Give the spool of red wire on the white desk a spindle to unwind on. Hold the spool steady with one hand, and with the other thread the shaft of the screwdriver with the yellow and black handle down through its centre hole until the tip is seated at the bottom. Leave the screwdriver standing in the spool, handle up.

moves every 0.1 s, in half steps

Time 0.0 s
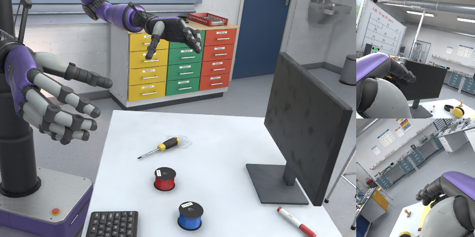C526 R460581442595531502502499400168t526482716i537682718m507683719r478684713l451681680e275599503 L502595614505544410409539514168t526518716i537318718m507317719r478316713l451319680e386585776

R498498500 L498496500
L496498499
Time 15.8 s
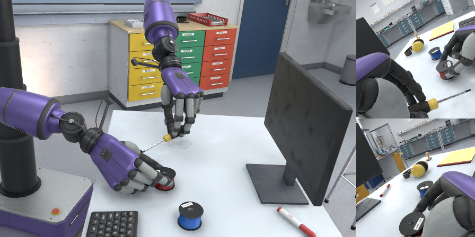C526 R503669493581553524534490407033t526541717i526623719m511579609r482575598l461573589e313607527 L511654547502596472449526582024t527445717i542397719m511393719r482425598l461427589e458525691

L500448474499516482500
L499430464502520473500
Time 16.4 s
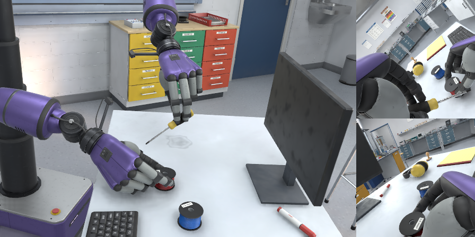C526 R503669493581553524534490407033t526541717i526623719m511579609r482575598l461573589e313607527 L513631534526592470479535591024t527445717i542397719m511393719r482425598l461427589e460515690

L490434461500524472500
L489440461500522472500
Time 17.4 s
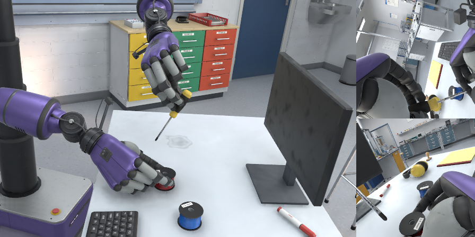C526 R503669493581553524534490407033t526541717i526623719m511579609r482575598l461573589e313607527 L509609512556570456537526589024t527445717i542397719m511393719r482425598l461427589e459511681

L477480467500522472500
L475486469500522472500
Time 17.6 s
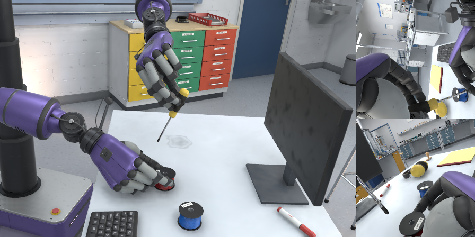C526 R503669493581553524534490407033t526541717i526623719m511579609r482575598l461573589e313607527 L507607508560564452547521586024t527445717i542397719m511393719r482425598l461427589e458513680

L475494467500522472500
L477510467500522472500
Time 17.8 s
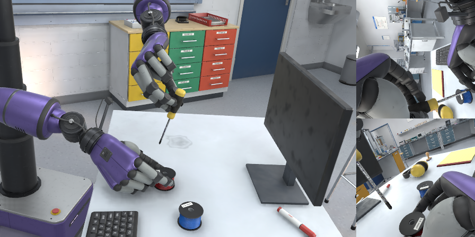C526 R503669493581553524534490407033t526541717i526623719m511579609r482575598l461573589e313607527 L505607504562558447556515582024t527445717i542397719m511393719r482425598l461427589e457516678

L479526467500522472500
L482544470498522474500
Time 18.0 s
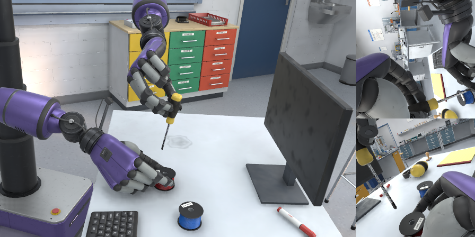C526 R503669493581553524534490407033t526541717i526623719m511579609r482575598l461573589e313607527 L503611500563552442564508577024t527445717i542397719m511393719r482425598l461427589e454522675

L484552474499518476500e430630463
L489554481497512480500e428616462
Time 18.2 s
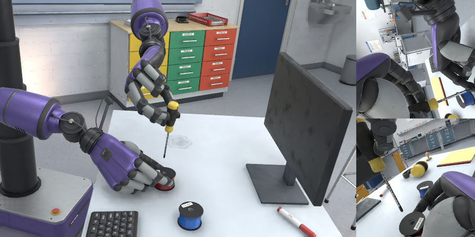C526 R503669493581553524534490407033t526541717i526623719m511579609r482575598l461573589e313607527 L502617497563547438569502572024t527445717i542397719m511393719r482425598l461427589e449532673

L490542487498508486500e436590459
L491520495497504492500
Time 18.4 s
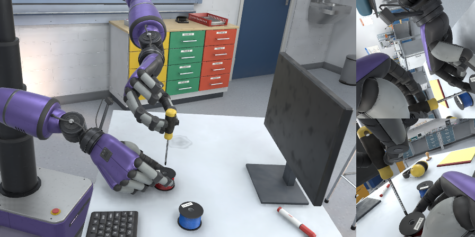C526 R503669493581553524534490407033t526541717i526623719m511579609r482575598l461573589e313607527 L502621495563544436572499570024t527445717i542397719m511393719r482425598l461427589e444540671

L494502501
hold
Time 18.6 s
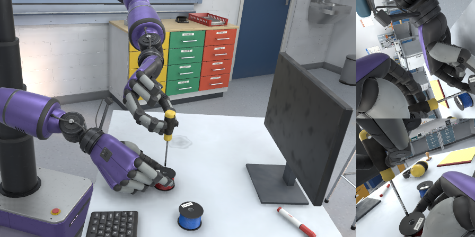C526 R503669493581553524534490407033t526541717i526623719m511579609r482575598l461573589e313607527 L501622495563543436572499570024t527445717i542397719m511393719r482425598l461427589e443543671

hold
hold
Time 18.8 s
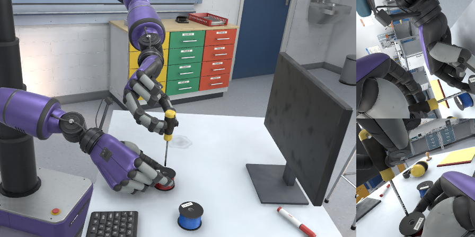C526 R503669492581553524534490407033t526541717i526623719m511579609r482575598l461573589e313607527 L501622495563543436572500570024t527445717i542397719m511393719r482425598l461427589e443543671

hold
L498490500
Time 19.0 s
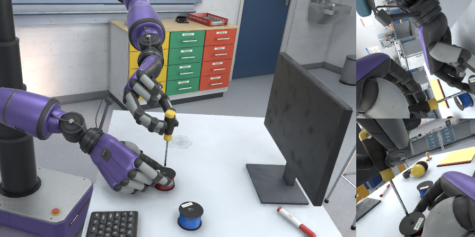C526 R503669493581553524534490407033t526541717i526623719m511579609r482575598l461573589e313607527 L501622495563543436571500570024t527445717i542397719m511393719r482425598l461427589e443543671

L500488498
hold
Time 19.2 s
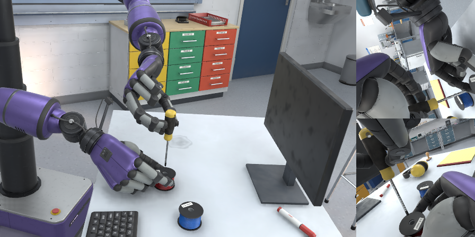C526 R503669493581553524534490407033t526541717i526623719m511579609r482575598l461573589e313607527 L502621495563543436572500570024t527445717i542397719m511393719r482425598l461427589e443543671

hold
hold
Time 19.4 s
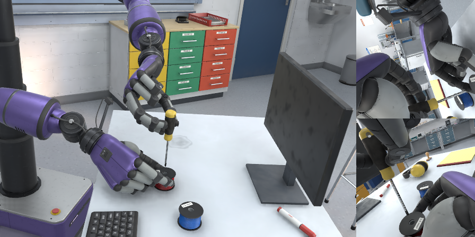C526 R503669492581553524534490407033t526541717i526623719m511579609r482575598l461573589e313607527 L502621495563544436571500570024t527445717i542397719m511393719r482425598l461427589e443542671

hold
L495506505497498496500
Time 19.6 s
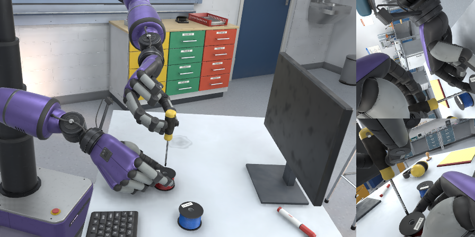C526 R503669493581553524534490407033t526541717i526623719m511579609r482575598l461573589e313607527 L502621495563543436571500570024t527445717i542397719m511393719r482425598l461427589e443542671

L493518507495498495500
L491524507
